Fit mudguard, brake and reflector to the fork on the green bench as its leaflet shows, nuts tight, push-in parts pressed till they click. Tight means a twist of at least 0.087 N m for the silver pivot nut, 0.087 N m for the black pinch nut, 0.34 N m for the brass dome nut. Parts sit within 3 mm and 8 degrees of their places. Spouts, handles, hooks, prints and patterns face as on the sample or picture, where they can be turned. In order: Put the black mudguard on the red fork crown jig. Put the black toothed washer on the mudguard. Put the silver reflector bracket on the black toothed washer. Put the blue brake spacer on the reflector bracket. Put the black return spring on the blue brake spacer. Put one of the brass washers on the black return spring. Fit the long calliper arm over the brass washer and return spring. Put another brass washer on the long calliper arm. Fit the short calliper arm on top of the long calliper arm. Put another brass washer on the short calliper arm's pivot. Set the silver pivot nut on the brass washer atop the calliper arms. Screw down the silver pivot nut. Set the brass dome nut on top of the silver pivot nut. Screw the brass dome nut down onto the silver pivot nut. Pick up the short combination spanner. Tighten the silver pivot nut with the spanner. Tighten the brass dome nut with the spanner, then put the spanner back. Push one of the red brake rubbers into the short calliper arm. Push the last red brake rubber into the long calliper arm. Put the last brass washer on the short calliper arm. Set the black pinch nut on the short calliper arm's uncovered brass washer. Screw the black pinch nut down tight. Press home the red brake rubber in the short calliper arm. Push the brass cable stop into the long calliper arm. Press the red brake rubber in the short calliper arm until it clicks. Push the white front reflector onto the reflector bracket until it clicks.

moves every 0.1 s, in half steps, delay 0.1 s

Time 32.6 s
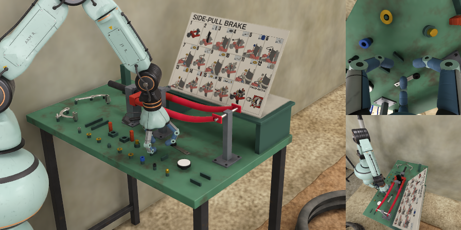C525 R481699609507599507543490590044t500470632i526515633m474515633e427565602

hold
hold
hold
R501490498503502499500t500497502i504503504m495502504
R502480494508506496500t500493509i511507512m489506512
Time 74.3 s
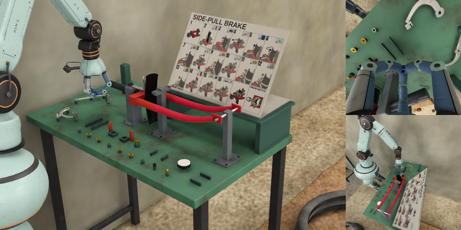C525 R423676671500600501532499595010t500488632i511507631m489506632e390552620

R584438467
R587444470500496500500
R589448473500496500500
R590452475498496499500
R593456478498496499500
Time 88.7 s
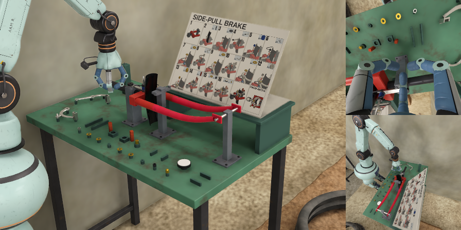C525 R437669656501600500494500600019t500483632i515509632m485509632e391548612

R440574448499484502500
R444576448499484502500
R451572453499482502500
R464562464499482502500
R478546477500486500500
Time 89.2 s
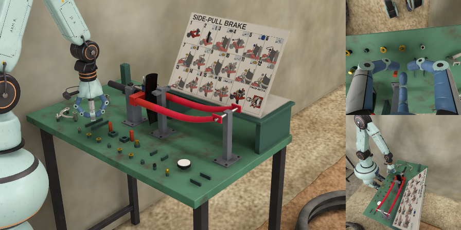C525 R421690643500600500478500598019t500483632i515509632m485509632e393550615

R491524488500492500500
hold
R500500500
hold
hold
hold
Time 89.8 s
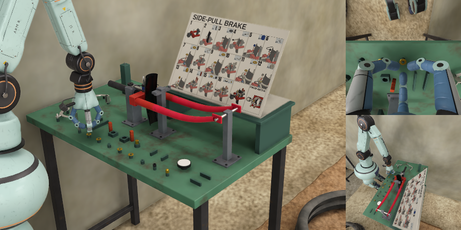C525 R418696639500600500471500596019t500483632i515509632m485509632e396552618

R501512498
R499524497502498501500
R499528497
R500522500500500500500
R498512499
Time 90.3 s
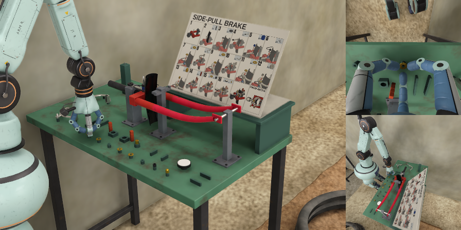C525 R418700639500600500471500596019t500483632i515509632m485509632e399555621

hold
hold
R500500500
Rt500505500i496498500m504498500
hold
Rm504498500
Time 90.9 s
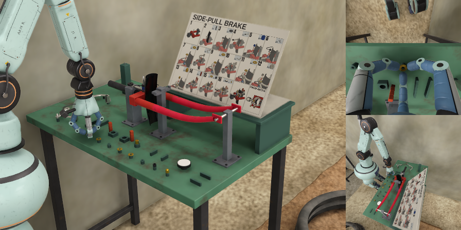C525 R418702639500600500471500596017t500484632i515509632m485508632e400556622

Ri496498500m502499500
Rt500500499i499499499m502499499
Rt500503497i496497496m505497496
Rt500504497i494496495m507496495
hold
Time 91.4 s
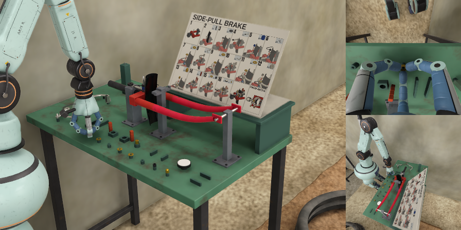C525 R418702639500600500471500596012t500486632i512507632m488507633e400556622

Ri494497496
hold
hold
R504480506500506500500
R512458515500512500500
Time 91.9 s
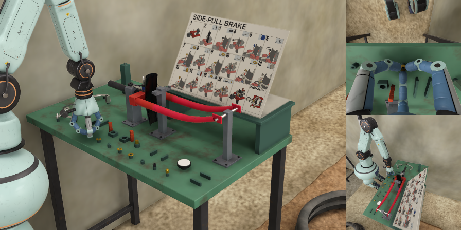C525 R418701639500600500471500596012t500486632i512507632m488507633e400556622

R524438528500514500500
R534424540500516500500
R545418546500516500500
R551418548500516500500t500505497i493496496m508496495
R558420546500516500500t500506497i493495495m509496494
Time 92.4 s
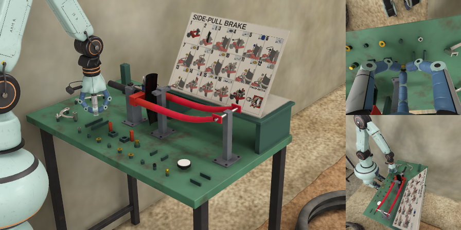C525 R427683648500600500485500599012t500486632i512507632m488507633e392549614

R563422542500516500500t500506496i492495494m509495493
R570426536500516500500
R575432529500516500500
R580438520500516500500
R590440511500518500500t500505497i493496495m508496495
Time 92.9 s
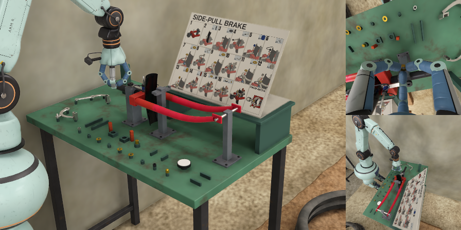C525 R445662658500600500500500600012t500486633i512507632m488506633e392548611

R591448501500520500500i494496496m507497495
R587458495501522498500i493496495m508496495
R569472491501522498500t500506496i492495494m509496494
R548486492500520500500
R523494496i493496495m508496495
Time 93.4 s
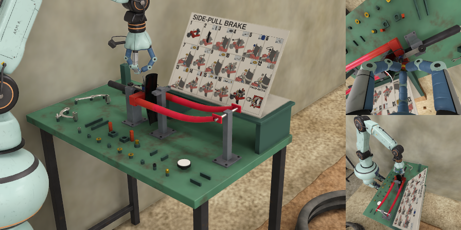C525 R466651658499600501519500598012t500486633i512507632m488507633e401552613

R507498498t500504497i494497496m507497496
R500500500
hold
R500502500i494496496
R500506500
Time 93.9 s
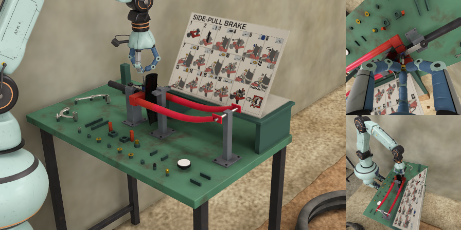C525 R468651658499600500522500598012t500487632i512507632m488507633e403553613

R500510500
R500510500499502497500
R498510499
R498510499
R501512498
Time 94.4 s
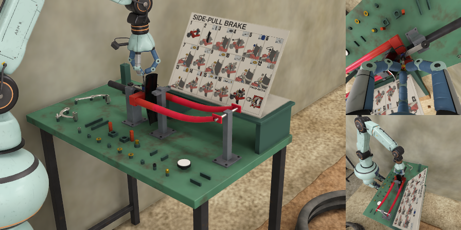C525 R468653657501600500523500597012t500486632i512507632m488507633e403553613

R501512498
R500512500
R500512500
R500512500
R500512500
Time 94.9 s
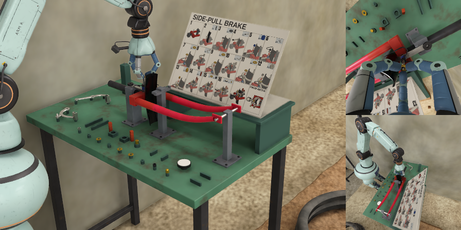C525 R468656657501600500523500597012t500486632i512507632m488507633e404554614

R500512500
R500512500
R500510500
R500510500
R500512500
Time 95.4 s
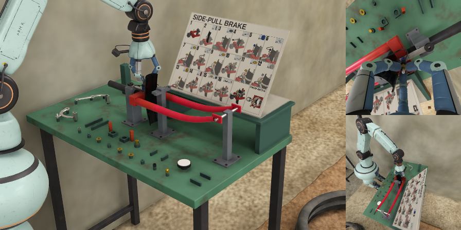C525 R468659657501600500523500597012t500486632i512507632m488507633e405555615

R500512500
R500512500
R500512500
R500508500
hold
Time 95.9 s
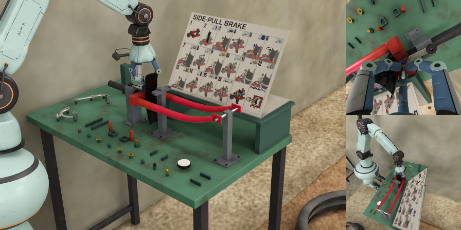C525 R468662657501600500523500597012t500486632i512507632m488507633e406556616

hold
Rt500503498i496498497m504498497
R500502500t500501499i499499499m501499499
Rt500498500i501501500m499501500
R500500500t500496500i503502500m497502500
R500498500t500493500i506504500m493504500
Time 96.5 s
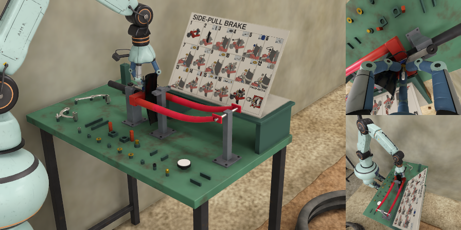C525 R468663657501600500523500597012t500486632i512507632m488507633e406556616

R500496500i505503500m495503500
R496492505500508500500
R489488513502518501500
R473492535502526501500
R456498556500534500500
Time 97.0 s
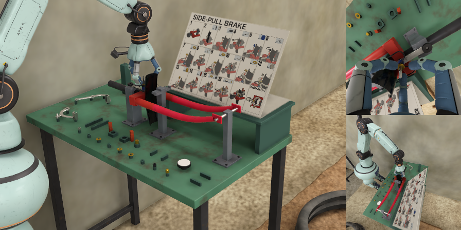C525 R466661659500600501531499595025t500479632i518511632m482510633e405555616

R445504576500540500500
R438510582503542499500
R438514584503542499500
R435516585502544501500
R437520586502546501500
